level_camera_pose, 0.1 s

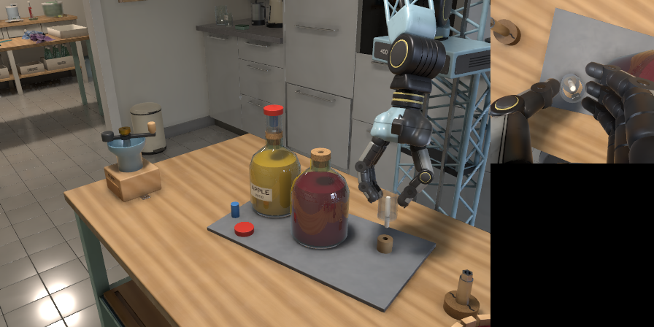R 276 452 811, -19 94 -29, -87 -3 49, 36, tips 0 -30 175, 30 27 178, 0 30 178, -30 27 178. Camera 600, -2 42 91, 100 5 0
R569613453481594471413497549036t500500500i500500500m500500500r500500500

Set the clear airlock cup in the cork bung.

R568599453480594471414497550021t500502499m500497499
